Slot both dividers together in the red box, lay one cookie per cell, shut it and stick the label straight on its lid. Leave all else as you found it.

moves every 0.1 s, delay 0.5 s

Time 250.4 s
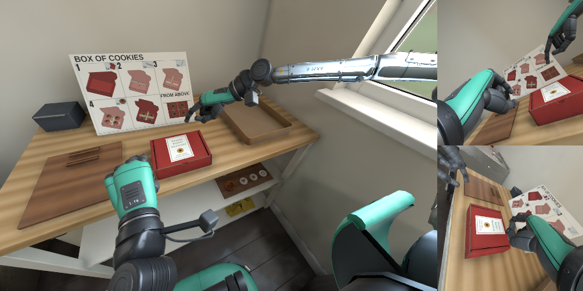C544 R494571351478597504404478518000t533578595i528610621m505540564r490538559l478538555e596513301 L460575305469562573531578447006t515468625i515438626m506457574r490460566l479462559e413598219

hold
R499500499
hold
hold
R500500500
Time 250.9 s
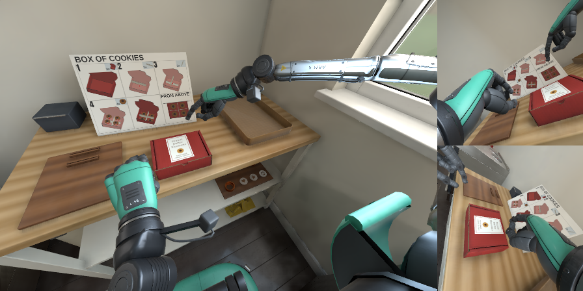C544 R495570352478598504404478518000t533578595i528610621m505540564r490538559l478538555e597514301 L460575305469562572531578447006t515468625i515438626m506457574r490460566l479462559e413598219

hold
R499502498
R497511489
R495522479
R493529472500500499500
R492532470
R493532471
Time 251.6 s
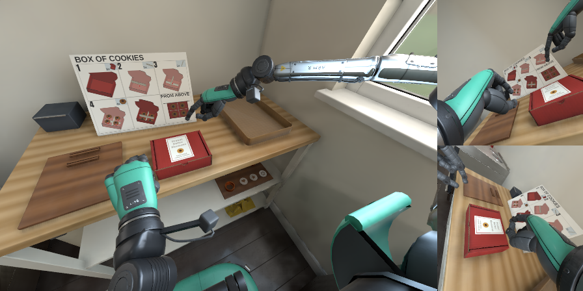C544 R494571351478598504404478518000t533578595i528610621m505540564r490538559l478538555e596514302 L460575305469562572531578447006t515468625i515438626m506457574r490460566l479462559e413598219

R494532476500499500500
R496528485
R499524493
R500517498
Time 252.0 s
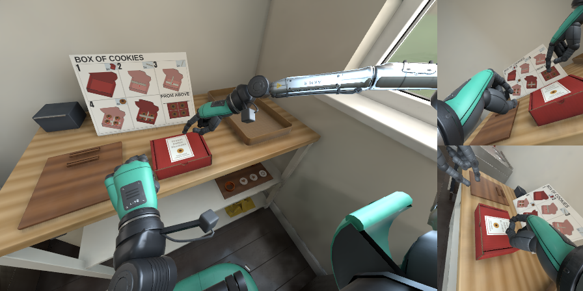C544 R491582341479598504404479518000t533578595i529610621m505540564r490538559l478538555e596513302 L460575305469562572531578447006t515468625i515438626m506457574r490460566l479462559e413598219

R501512500
R501509500500500499500
R500510500
Ri500496501
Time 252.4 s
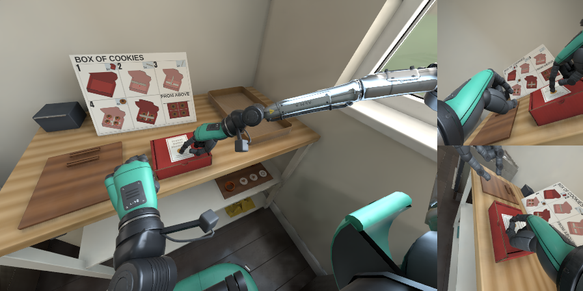C544 R490594334479598504404479517000t533578595i529610621m505540564r490538559l478538555e593513304 L460575305469562572531578447006t515468625i515438626m506457574r490460566l479462559e413598219

Ri500494502
hold
Ri500495502
R500504500i500494503 Lt500502500i500498500
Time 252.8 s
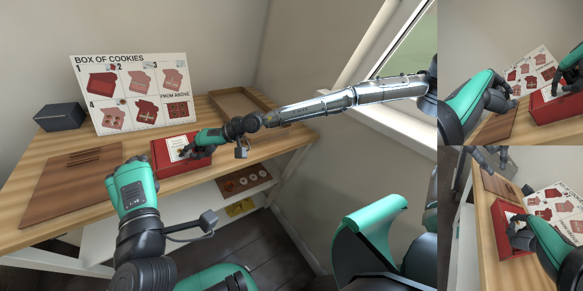C544 R489597335477597504404477517000t533578595i529614620m505540564r490538559l478538555e592515305 L460575305469562573531579447006t515468625i515438626m506457574r490460566l479462559e413598220

R500491501 Lt500507500i500492500
R501474502i500493503 Lt500512500i500487500
R505459506i499492503 Lt500513500i499486500
R511452509i500499500
R516451511i500503499e523508484 Li500496500
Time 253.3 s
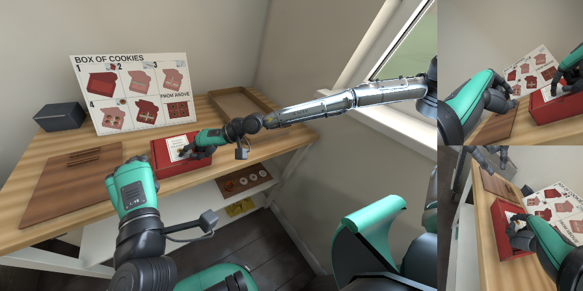C544 R489597334476597505405476517000t533578595i529614619m505540564r490538559l478538555e593516305 L460575305469562573531579447006t515468625i515438626m506457574r490460566l479462559e413598219

R517454512e523516486
R515462511e515511490
R511472509e507503494
R505483505e503500497
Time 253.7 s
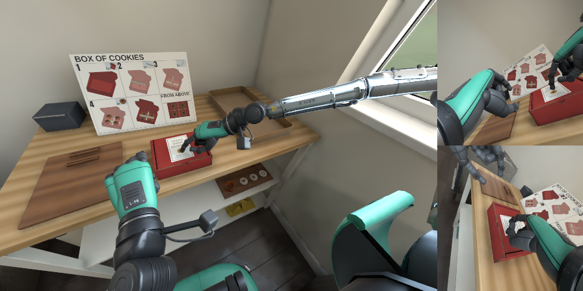C544 R491585336479598504404479518000t533578595i529606623m505540564r490538559l478538555e598512300 L460575305469562572531578447025t515481625i515424626m506457574r490460566l479462559e413598219

hold
hold
hold
hold
